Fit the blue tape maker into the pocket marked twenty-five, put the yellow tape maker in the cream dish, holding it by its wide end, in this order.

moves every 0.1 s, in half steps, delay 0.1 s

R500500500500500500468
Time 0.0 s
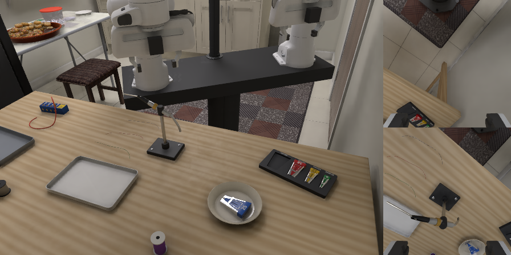C536 R474572421500600500597500524080e450475529 L577570463500600500597500523080e617476567

R507506490500498500500 L501500502
R515514475500496500500 L502500504
R529524458500492500500 L503500505
R538532443500488500500 L504500509
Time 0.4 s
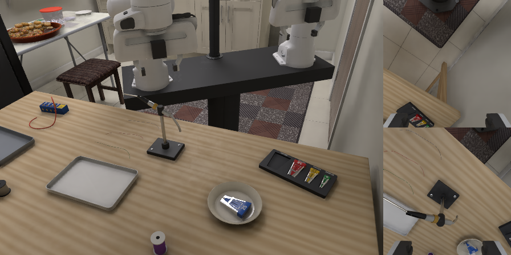C536 R478575416500600500596500527050e452476523 L578570463500600500597500523080e617476568

R544540433500484500500 L506500513
R548542427500480500500 L507500515
R550542426497478499500 L507500515
R551542424497478499500 L508500516
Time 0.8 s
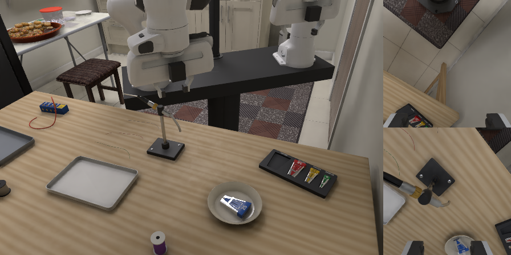C536 R488583401500600501591500541048e457483505 L579570466500600500597500523080e618475571

R549544425500478500500 L508500518
R549544425500476500500 L508500516
R549542425497476499500 L507502515
R549542425497476499500 L505498511
